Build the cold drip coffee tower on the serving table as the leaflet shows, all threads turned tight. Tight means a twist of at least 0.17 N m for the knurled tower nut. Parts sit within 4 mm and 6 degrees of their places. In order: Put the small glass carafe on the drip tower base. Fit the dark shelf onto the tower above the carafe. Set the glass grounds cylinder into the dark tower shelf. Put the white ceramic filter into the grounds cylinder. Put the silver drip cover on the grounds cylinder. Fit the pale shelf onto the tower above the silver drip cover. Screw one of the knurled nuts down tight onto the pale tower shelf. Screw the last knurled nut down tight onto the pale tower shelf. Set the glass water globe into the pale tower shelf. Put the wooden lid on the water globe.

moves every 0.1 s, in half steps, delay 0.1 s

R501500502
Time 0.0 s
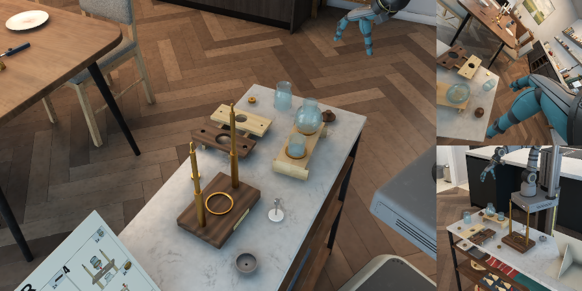C543 R577635481500600500439500579081t513490603i518589604m503590605e642580400

B502500505
B506501518
R499500503 B511503535
B516504552
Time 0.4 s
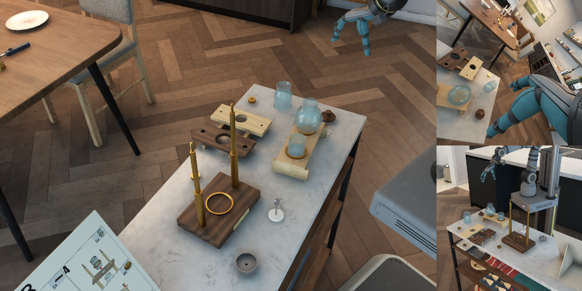C543 R574635480500600500436500577081t513490603i518589604m503590605e641580400

B520505564
B523505571
B523506572
B521505568
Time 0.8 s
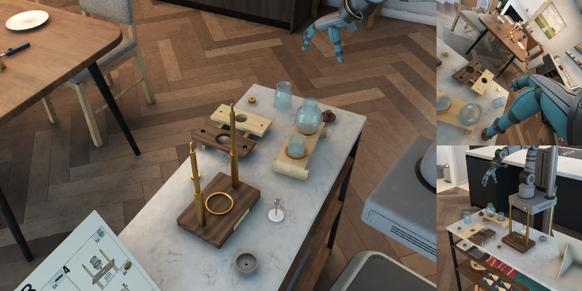C543 R551635470500600500422500563081t513490603i518589604m503590605e633580406

B517504558
B513503543
B508502524
hold
